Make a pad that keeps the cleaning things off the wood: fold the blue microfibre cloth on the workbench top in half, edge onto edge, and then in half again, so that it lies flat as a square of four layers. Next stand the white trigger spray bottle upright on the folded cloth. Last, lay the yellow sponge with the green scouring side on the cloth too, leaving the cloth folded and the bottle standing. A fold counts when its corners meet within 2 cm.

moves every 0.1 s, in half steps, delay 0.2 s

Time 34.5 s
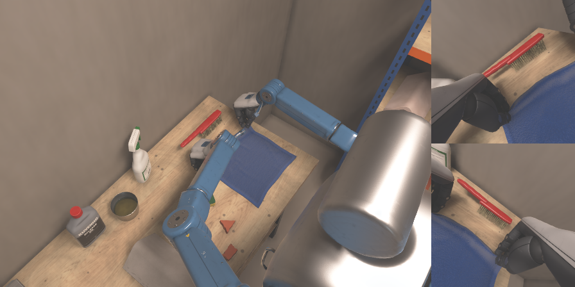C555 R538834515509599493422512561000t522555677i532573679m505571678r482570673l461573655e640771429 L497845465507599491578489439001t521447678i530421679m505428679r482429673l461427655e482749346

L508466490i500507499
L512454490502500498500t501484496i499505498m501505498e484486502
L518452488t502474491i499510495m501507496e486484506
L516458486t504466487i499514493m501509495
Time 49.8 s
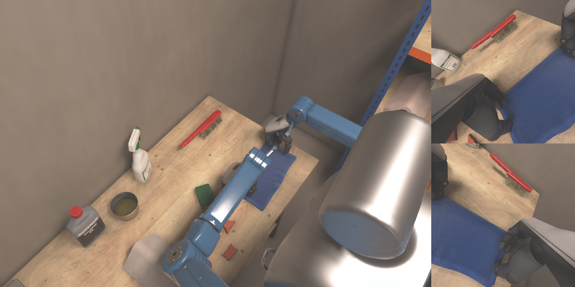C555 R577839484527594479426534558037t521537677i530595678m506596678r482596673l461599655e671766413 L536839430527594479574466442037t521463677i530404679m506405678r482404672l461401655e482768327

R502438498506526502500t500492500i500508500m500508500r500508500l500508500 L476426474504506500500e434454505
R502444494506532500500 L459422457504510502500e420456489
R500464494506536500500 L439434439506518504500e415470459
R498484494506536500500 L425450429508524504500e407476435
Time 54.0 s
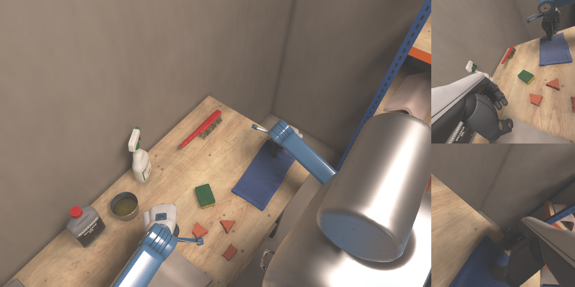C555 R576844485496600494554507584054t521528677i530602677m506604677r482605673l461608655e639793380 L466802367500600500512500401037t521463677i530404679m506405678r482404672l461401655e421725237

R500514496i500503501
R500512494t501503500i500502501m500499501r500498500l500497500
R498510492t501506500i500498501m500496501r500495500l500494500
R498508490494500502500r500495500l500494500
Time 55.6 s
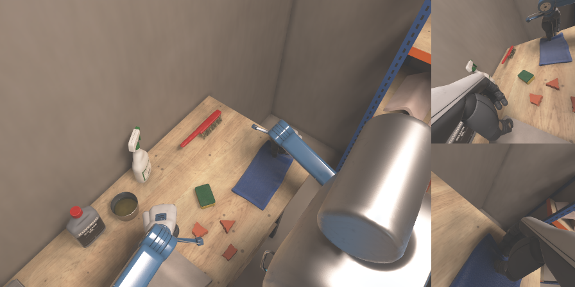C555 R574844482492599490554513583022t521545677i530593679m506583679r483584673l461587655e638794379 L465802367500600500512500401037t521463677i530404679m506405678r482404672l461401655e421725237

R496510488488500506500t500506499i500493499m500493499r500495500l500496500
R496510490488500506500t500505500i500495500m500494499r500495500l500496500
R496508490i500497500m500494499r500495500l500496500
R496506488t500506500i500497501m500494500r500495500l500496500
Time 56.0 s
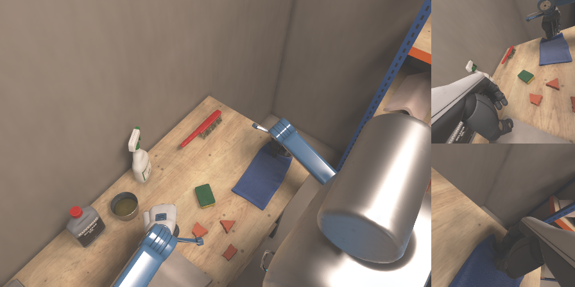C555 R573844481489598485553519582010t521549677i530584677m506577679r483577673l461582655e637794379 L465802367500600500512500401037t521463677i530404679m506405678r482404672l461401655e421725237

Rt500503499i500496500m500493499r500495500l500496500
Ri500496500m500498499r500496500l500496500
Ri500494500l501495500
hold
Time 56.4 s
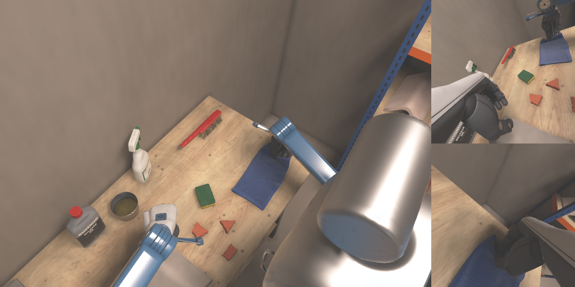C555 R572844480489598484553520582008t521548678i530581678m506574680r482572673l460577655e637794379 L465802367500600500512500401037t521463677i530404679m506405678r482404672l461401655e421725237

Ri500494500
Ri500493499m500499499l500499500
R500504492t501506499i500497499m500497499
R496486488496500502500t502517496i499493497m500494498
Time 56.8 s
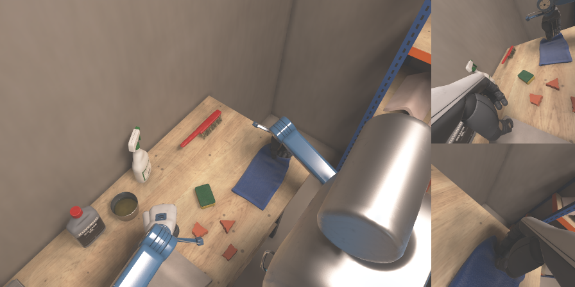C555 R572844480489598483553520582007t521547678i530577679m506574679r482570673l461573655e637794379 L466802367500600500512500401037t521463677i530404679m506405678r482404672l461401655e421725237

R492460482t503528491i499487494m501492496
R482434468496500502500t504534488i498482493m501490495e492500510
R473424452494498504500t504532488
R463428437494498504500
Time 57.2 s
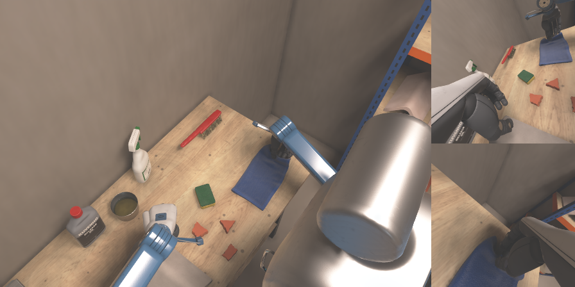C555 R570837477488598482553522582002t520552677i530576678m506574679r482570673l461573655e636794379 L465802368500600500512500401037t521463677i530404679m506405678r482404672l461401655e421725237

R457438429494500502500m501489495
R451454421492500502500
R447468415492498504500e472508484
R447484413492498504500e496500496
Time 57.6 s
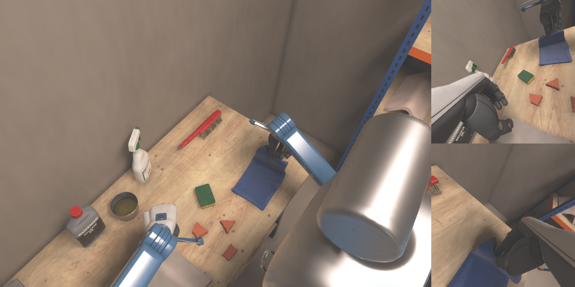C555 R562825463486597479553526581002t520552677i529576679m506574679r482570673l461573655e631796376 L466802367500600500512500401037t521463677i530404679m506405678r482404672l461401655e421725237

R449502413492500504500e500500494
R455526421492500504500e506500494
R459546429490500504500e510500492
R473552452492500504500e508498490
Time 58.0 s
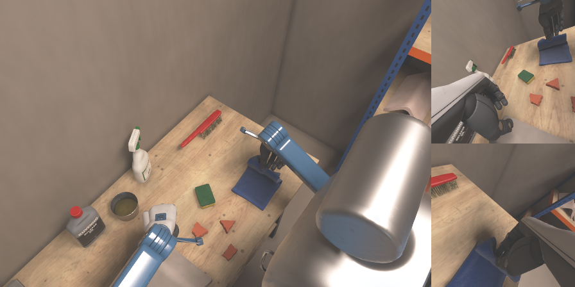C555 R551825446484596475552530580001t520552677i529576678m506574679r482570673l461573655e632796373 L465802367500600500512500401037t521463677i530404679m506405678r482404672l461401655e421725237

R484546474494500504500
R496528488
hold
hold
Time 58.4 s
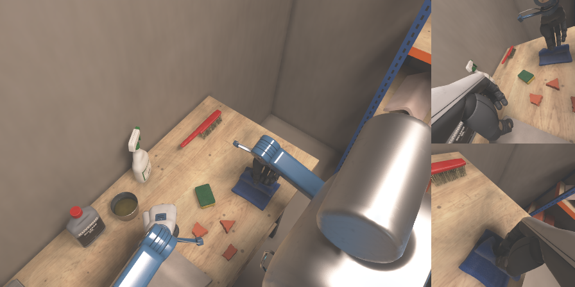C555 R547834440482594472551533579001t520552677i529576678m506574679r482570673l461573655e633796370 L465802367500600500512500401037t521463677i530404679m506405678r482404672l461401655e421725237

R502498500
hold
R502496502
R510488514502500500500
R520478528504500498500
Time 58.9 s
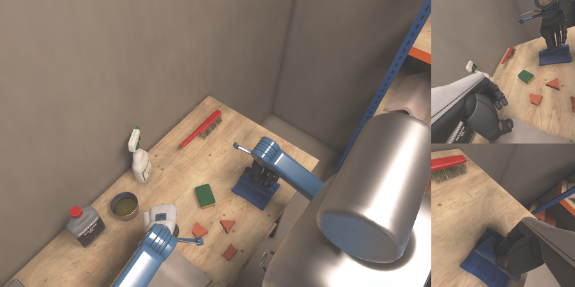C555 R547834439482594472551534579001t520552677i529576678m506574679r482570673l461573655e634796370 L465802367500600500512500401037t521463677i530404679m506405678r482404672l461401655e421725237

R531472544506500496500
R537474555508500494500
R539482561508500494500e519490542
R537490559508500494500
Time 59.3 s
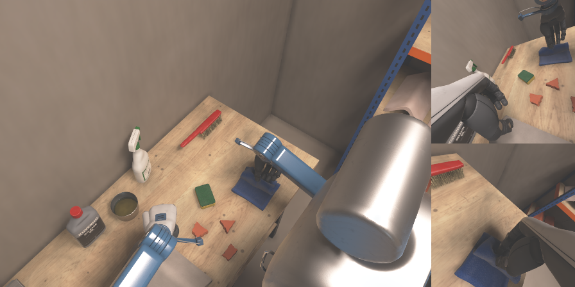C555 R552830448484596476552529580001t520552677i529576678m506574679r482570673l461573655e636795375 L465802367500600500512500401037t521463677i530404679m506405678r482404672l461401655e421725237

R533496548508500496500
R523498534506500498500
R506500502502500500500
R486502472498500502500
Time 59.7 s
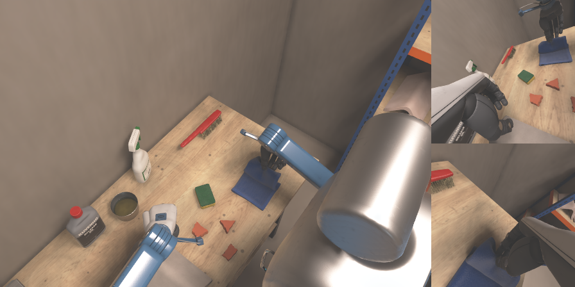C555 R558829458487597480553524581001t520552677i529576679m506574679r482570673l461573655e639793381 L465802368500600500512500401037t521463677i530404679m506405678r482404672l461401655e421725237

R475506452494500504500
R471508446492500506500e480510480
R471514448492500506500e482508478
R473518452492500504500e482508478
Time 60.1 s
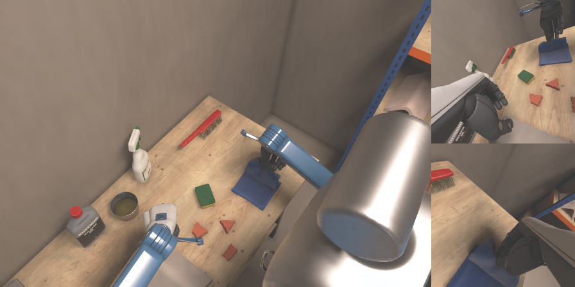C555 R555830453485596477552527581001t520552677i529576679m506574679r482570673l461573655e637794377 L466802367500600500512500401037t521463677i530404679m506405678r482404672l461401655e421725237

R477518460492500504500
R482516468494500504500
R492510480
R498502490498500502500
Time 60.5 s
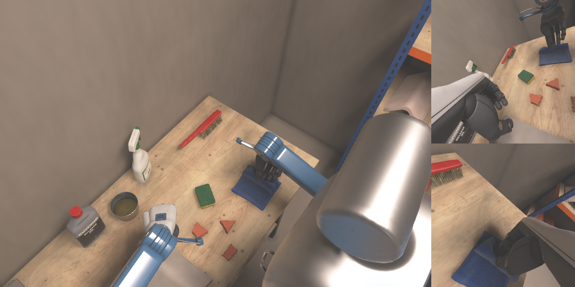C555 R549834443482594472551533579001t520552677i529576678m506574679r482570673l461573655e635796372 L465802367500600500512500401037t521463677i530404679m506405678r482404672l461401655e421725237

hold
hold
hold
hold
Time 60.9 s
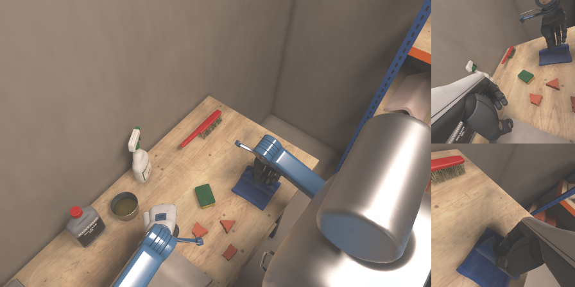C555 R549834441481594471551534579001t520552677i529576678m506574679r482570673l461573655e635796371 L465802367500600500512500401037t521463677i530404679m506405678r482404672l461401655e421725237

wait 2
R502500494m500490495l500501500
R500498492t503518493i500494497m500499497r499508501l498508501
R500496492t502497498i501511500m500515499r499518501l498517501
R502492496t501483500i501520500m500521500r500524501l500524500
R502492498t501480501i500519500m500516499r501514499l501517500
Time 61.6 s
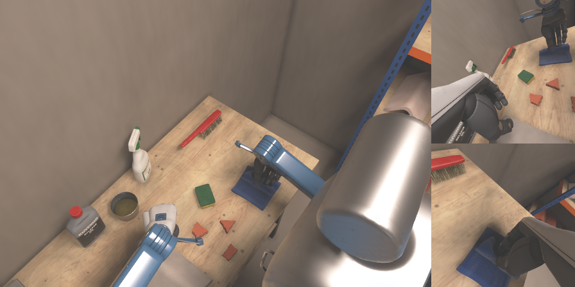C555 R549834441481594471551534579003t520553676i529578679m506576678r482575673l460578655e635796370 L465802367500600500512500401037t521463677i530404679m506405678r482404672l461401655e421725237

R502492500i500513500m500511500r501510499l501511499
R502490500t500496500i500504499r500506499l501505500
R502490500
R502492500i500499500
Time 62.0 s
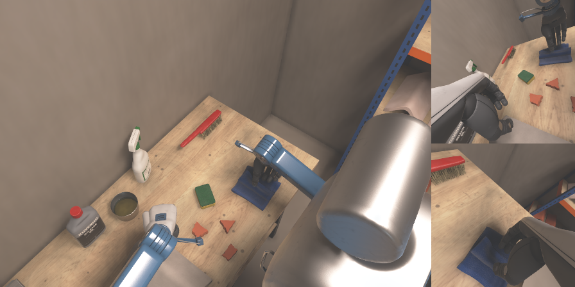C555 R549833440481594471551534579043t521534677i530599678m506598678r482598673l460601655e634796370 L465802367500600500512500401037t521463677i530404679m506405678r482404672l461401655e421725237

R502494498
hold
hold
hold
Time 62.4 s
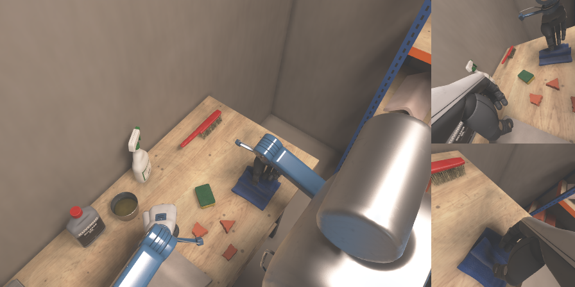C555 R549832440481594471551534579043t521534677i530598678m506598678r482599673l461602655e634796371 L465802367500600500512500401037t521463677i530404679m506405678r482404672l461401655e421725237

R500498500e506496518
Re521490540
R502498500e533484554
Re535482561
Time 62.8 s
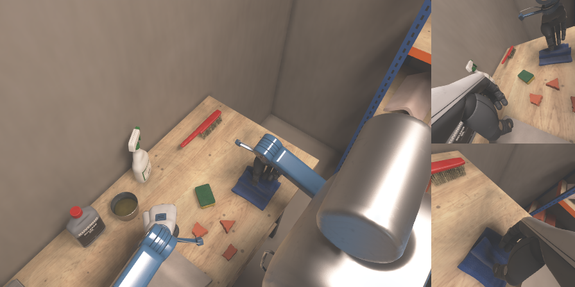C555 R548832440482594472551534579043t521534677i530598678m506598678r482599673l461602655e636795374 L465802367500600500512500401037t521463677i530404679m506405678r482404672l461401655e421725237

Re535478561
Re531476562
Re529474562
Re527474562
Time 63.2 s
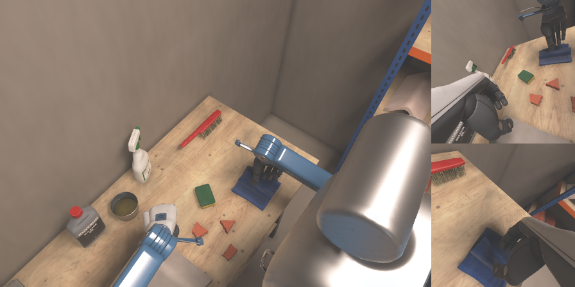C555 R549832440482594472551534579043t521534677i530598678m506598678r482599673l461602655e644791385 L465802367500600500512500401037t521463677i530404679m506405678r482404672l461401655e421725237

Re525472560
Re523470560
Re521468562
Re519468562
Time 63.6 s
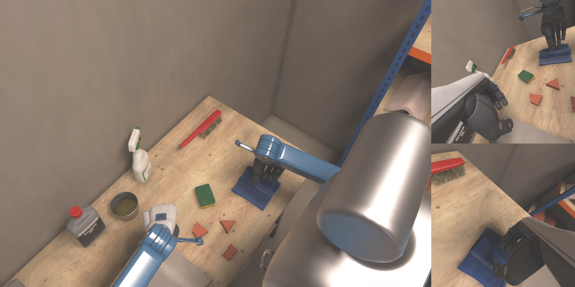C555 R549832440481594472551534579043t521534677i530598678m506598678r482599673l461602655e650785397 L465802367500600500512500401037t521463677i530404679m506405678r482404672l461401655e421725237

Re515466562
Re513464560
Re511462560
Re509462558
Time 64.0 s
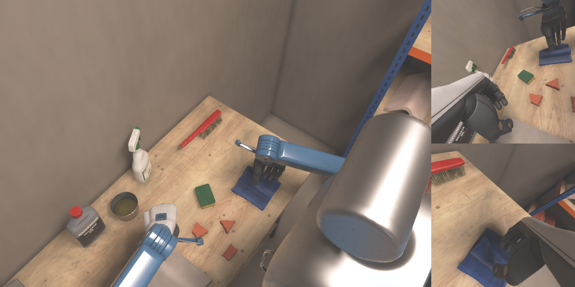C555 R549832441481594472551534579043t521534677i530598678m506598678r482599673l461602655e655778409 L465802367500600500512500401037t521463677i530404679m506405678r482404672l461401655e421725237

Re507462558
R500496498e503460558
Re501460556
Re499458556
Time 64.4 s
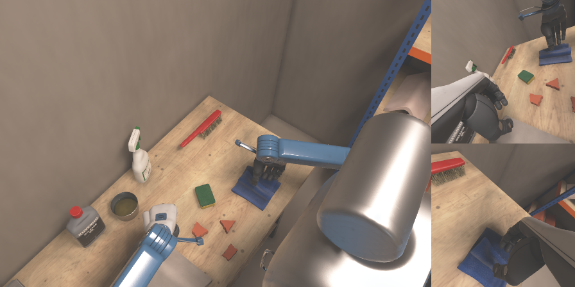C555 R549832441481594472551534579043t521534677i530598678m506598678r482599673l461602655e657770421 L466802367500600500512500401037t521463677i530404679m506405678r482404672l461401655e421725237

Re497458554
Re495458552
Re493460550
Re491460548
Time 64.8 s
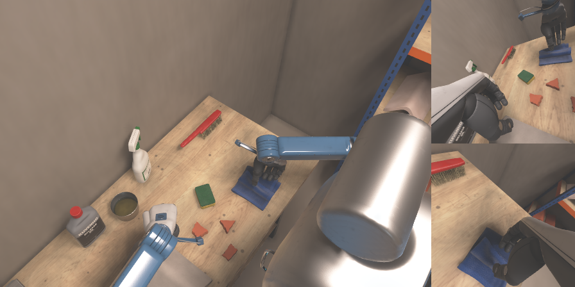C555 R548832441481594472551534579043t521534677i530598678m506598678r482599673l461602655e657761431 L466802368500600500512500401037t521463677i530404679m506405678r482404672l461401655e421725237

Re489460546
Re489460542 L500498498
Re487462540
Re485462540
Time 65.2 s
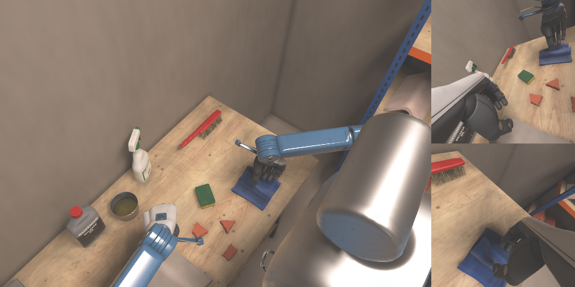C555 R549832441481594472551534579043t521534677i530598678m506598678r482599673l461602655e656752441 L465802368500600500512500401037t521463677i530404679m506405678r482404672l461401655e421725237

Re485464538
Re484466534
Re484466532
Re482468530
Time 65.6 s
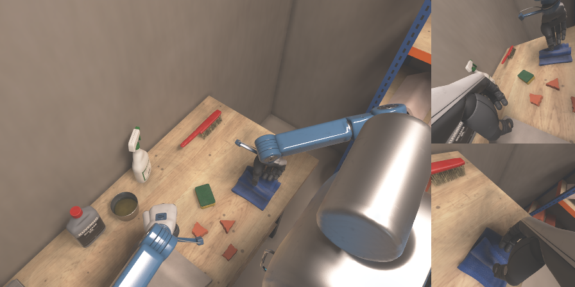C555 R549832441481594472551534579043t521534677i530598678m506598678r482599673l461602655e654744448 L465802368500600500512500401037t521463677i530404679m506405678r482404672l461401655e421725237

Re482470528
Re482470528
Re482470526
R500500498e482476522
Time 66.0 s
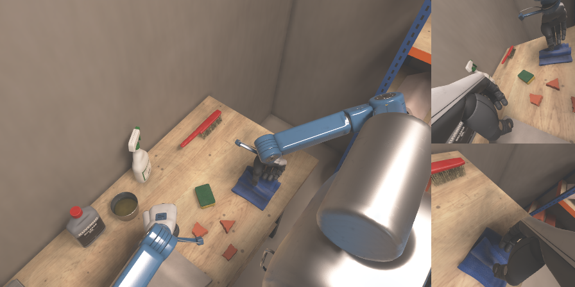C555 R549832441481594472551534579043t521534677i530598678m506598678r482599673l461602655e652738454 L465802368500600500512500401037t521463677i530404679m506405678r482404672l461401655e421725237

R496514506e482494512
R488524508
R478518486
R471502462
